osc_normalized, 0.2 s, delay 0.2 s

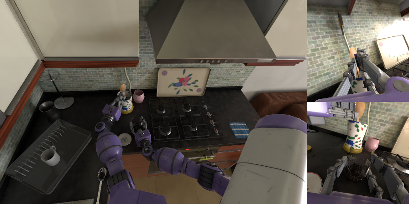R 643 211 40, 92 33 -20, 34 -94 1, 68. L 755 315 194, 93 -33 17, -34 -94 0, 9. Camera 67 178 931, 66 -7 -75, -2 -100 8

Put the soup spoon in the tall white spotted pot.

[0.000, 0.000, 0.000, 0.000, 0.000, 0.000, 0.08, 0.006, 0.002, -0.005, 0.000, 0.000, 0.000, 0.54]
